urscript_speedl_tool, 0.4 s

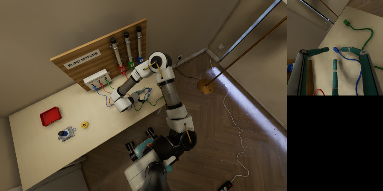R 28 873 372, 57 58 58, -40 82 -41, 47, tips 0 -31 200, 25 15 200, -26 15 200. Camera 914, 0 93 36, 100 0 0

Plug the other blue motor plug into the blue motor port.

speedl(in_tool([0.000, -0.010, 0.065, 0.00, 0.01, 0.01]), a=5)
rq_move(208)
set_thumb([0.000, 0.019, 0.000])
set_index([-0.014, -0.008, 0.000])
set_middle([0.012, -0.008, 0.000])
